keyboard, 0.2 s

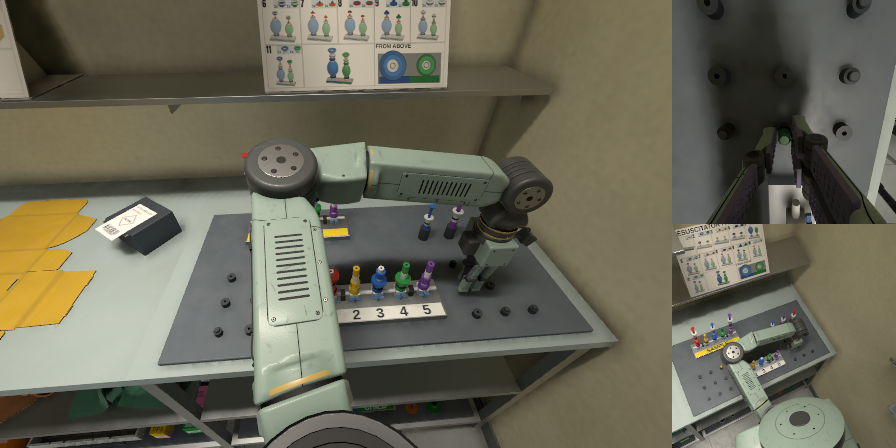R 284 493 363, 0 100 0, 7 0 -100, 15. Base. Camera 536, 0 67 74, 100 0 0

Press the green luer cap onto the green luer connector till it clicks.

> x15
